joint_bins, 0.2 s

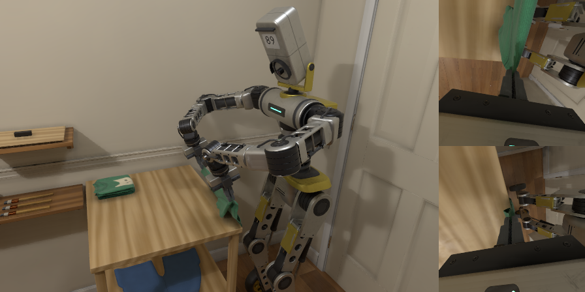R joints 70 50 -84 108 92 -96 147, 343 -206 916, -34 0 -94, -94 -2 34, 3. L joints 84 30 -102 103 102 -82 -18, 336 91 915, -35 0 -94, -94 -2 35, 3. Torso joints 458. Base. Camera 748 950 1488, -36 -86 -36, -93 38 2

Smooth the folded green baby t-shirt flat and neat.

130 127 129 116 130 124 117 0 128 120 131 115 131 125 124 3 128 128 128 128
